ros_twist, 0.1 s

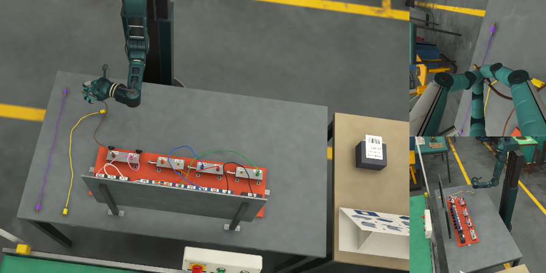R 339 -194 185, -13 -76 -64, 24 60 -76, 1, tips 0 0 148, 11 6 151, -11 6 151. Base. Camera 1212 304 1927, -39 2 -92, -11 99 6

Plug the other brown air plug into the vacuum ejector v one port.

twist: {linear: {x: 0.073, y: 0.046, z: 0.069}, angular: {x: -0.01, y: -0.05, z: 0.11}}
gripper: {position: 0.019}
thumb: {thumb_x: 0.000, thumb_y: 0.000, thumb_z: 0.000}
index: {index_x: 0.000, index_y: 0.000, index_z: 0.000}
middle: {middle_x: 0.000, middle_y: 0.000, middle_z: 0.000}
cmd_vel: {linear: {x: 0.000, y: 0.000}, angular: {z: 0.00}}
